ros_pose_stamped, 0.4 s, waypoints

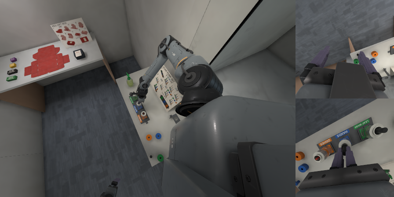R 315 -404 180, 20 8 -98, 36 -93 -1, 13. L 315 235 314, 0 0 -100, 0 -100 0, 94. Base. Head -80 66. Camera 170 -58 1072, 7 -40 -91, -98 -18 0
right_pose: {position: {x: 0.3153, y: -0.4040, z: 0.1804}, orientation: {x: -0.978, y: -0.180, z: -0.104, w: 0.022}}
right_gripper: {position: 0.0131}
left_pose: {position: {x: 0.3146, y: 0.2349, z: 0.3144}, orientation: {x: -1.000, y: 0.000, z: 0.000, w: 0.000}}
left_gripper: {position: 0.0940}
base: {forward: 0.0000, left: 0.0000, turn_left: 0.000}
head: {pan: -1.394, tilt: 1.153}

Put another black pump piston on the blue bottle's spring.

right_pose: {position: {x: 0.3206, y: -0.4023, z: 0.1797}, orientation: {x: -0.982, y: -0.180, z: -0.050, w: 0.012}}
right_gripper: {position: 0.0092}
left_pose: {position: {x: 0.3146, y: 0.2350, z: 0.3144}, orientation: {x: -1.000, y: 0.000, z: 0.000, w: 0.000}}
head: {pan: -1.392, tilt: 1.153}
